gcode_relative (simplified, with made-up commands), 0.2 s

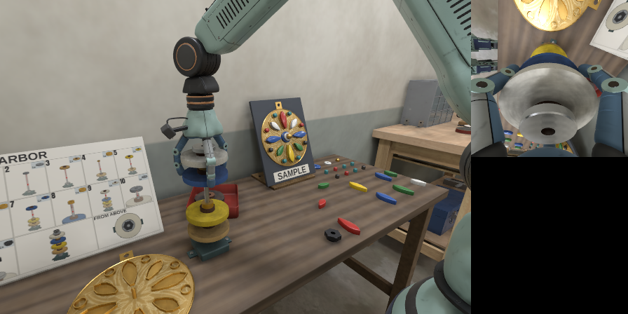R 418 238 226, 1 0 -100, 99 -17 1, 103, tips 0 -60 147, 51 28 147, -52 30 147. Base. Camera -69 425 440, 82 -46 -33, -49 -87 -1

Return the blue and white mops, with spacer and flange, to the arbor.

G91 G1 X0.0 Y0.1 Z-11.0 A0.0 B0.0 C0.0 S88.3
